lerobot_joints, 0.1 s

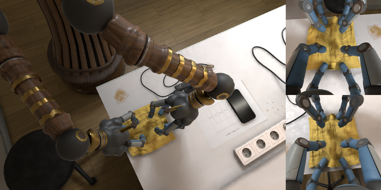R joints -21 58 -29 32 58 -75 60, 751 300 782, -15 56 -82, 83 -38 -41, 64, tips 0 -43 179, 43 0 179, 0 40 178, -40 -1 178. L joints -7 79 113 77 -65 -96 -15, 713 417 781, 16 -55 -82, -51 -76 41, 63, tips 0 43 179, 42 0 179, 0 -39 177, -40 1 178. Torso joints 314. Camera 837 293 1496, -32 9 -94, 11 99 6
{"right_j1.pos": -20.7, "right_j2.pos": 57.5, "right_j3.pos": -28.7, "right_j4.pos": 31.8, "right_j5.pos": 57.8, "right_j6.pos": -75.0, "right_j7.pos": 59.8, "right_grip.pos": 32, "right_thumb_x.pos": 0.0, "right_thumb_y.pos": -43.2, "right_thumb_z.pos": 178.8, "right_index_x.pos": 43.0, "right_index_y.pos": -0.2, "right_index_z.pos": 178.6, "right_middle_x.pos": 0.4, "right_middle_y.pos": 39.9, "right_middle_z.pos": 177.6, "right_ring_x.pos": -40.4, "right_ring_y.pos": -1.1, "right_ring_z.pos": 177.7, "left_j1.pos": -7.2, "left_j2.pos": 79.2, "left_j3.pos": 113.0, "left_j4.pos": 77.4, "left_j5.pos": -65.3, "left_j6.pos": -95.6, "left_j7.pos": -15.2, "left_grip.pos": 32, "left_thumb_x.pos": 0.0, "left_thumb_y.pos": 42.7, "left_thumb_z.pos": 178.6, "left_index_x.pos": 42.2, "left_index_y.pos": -0.1, "left_index_z.pos": 178.5, "left_middle_x.pos": 0.4, "left_middle_y.pos": -39.5, "left_middle_z.pos": 177.4, "left_ring_x.pos": -40.0, "left_ring_y.pos": 1.0, "left_ring_z.pos": 177.7, "t1.pos": 314.4}

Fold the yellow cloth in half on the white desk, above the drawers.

{"right_j1.pos": -21.0, "right_j2.pos": 57.9, "right_j3.pos": -28.6, "right_j4.pos": 30.2, "right_j5.pos": 58.0, "right_j6.pos": -74.4, "right_j7.pos": 58.8, "right_grip.pos": 32, "right_thumb_x.pos": 0.0, "right_thumb_y.pos": -41.4, "right_thumb_z.pos": 178.8, "right_index_x.pos": 41.0, "right_index_y.pos": -0.2, "right_index_z.pos": 178.6, "right_middle_x.pos": 0.1, "right_middle_y.pos": 41.1, "right_middle_z.pos": 179.0, "right_ring_x.pos": -41.5, "right_ring_y.pos": -0.5, "right_ring_z.pos": 179.1, "left_j1.pos": -6.7, "left_j2.pos": 78.7, "left_j3.pos": 113.1, "left_j4.pos": 76.5, "left_j5.pos": -65.1, "left_j6.pos": -95.3, "left_j7.pos": -15.0, "left_grip.pos": 32, "left_thumb_x.pos": 0.0, "left_thumb_y.pos": 41.6, "left_thumb_z.pos": 179.5, "left_index_x.pos": 41.4, "left_index_y.pos": 0.0, "left_index_z.pos": 178.5, "left_middle_x.pos": 0.0, "left_middle_y.pos": -41.2, "left_middle_z.pos": 178.3, "left_ring_x.pos": -40.0, "left_ring_y.pos": 0.0, "left_ring_z.pos": 178.7, "t1.pos": 314.0}
